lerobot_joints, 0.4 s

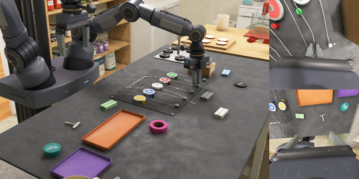R joints -2 7 9 88 -21 89 11, 409 -255 263, 0 0 -100, 0 -100 0, 110. L joints -11 66 -38 42 15 71 141, 680 243 19, 7 1 -100, 49 87 4, 11. Torso joints 524. Base. Camera 1125 -1033 584, -47 78 -42, 85 52 1
{"right_j1.pos": -1.7, "right_j2.pos": 6.9, "right_j3.pos": 8.6, "right_j4.pos": 87.6, "right_j5.pos": -20.7, "right_j6.pos": 89.4, "right_j7.pos": 11.2, "right_grip.pos": 100, "left_j1.pos": -11.1, "left_j2.pos": 66.4, "left_j3.pos": -38.2, "left_j4.pos": 42.1, "left_j5.pos": 15.3, "left_j6.pos": 71.0, "left_j7.pos": 140.9, "left_grip.pos": 10, "t1.pos": 524.4, "forward.pos": 0.0, "left.pos": 0.0, "turn_left.pos": 0.0}

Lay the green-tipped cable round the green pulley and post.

{"right_j1.pos": -1.7, "right_j2.pos": 6.9, "right_j3.pos": 8.6, "right_j4.pos": 87.6, "right_j5.pos": -20.7, "right_j6.pos": 89.4, "right_j7.pos": 11.2, "right_grip.pos": 100, "left_j1.pos": -11.1, "left_j2.pos": 66.3, "left_j3.pos": -38.2, "left_j4.pos": 42.0, "left_j5.pos": 15.2, "left_j6.pos": 71.1, "left_j7.pos": 140.8, "left_grip.pos": 16, "t1.pos": 524.4, "forward.pos": 0.0, "left.pos": 0.0, "turn_left.pos": 0.0}
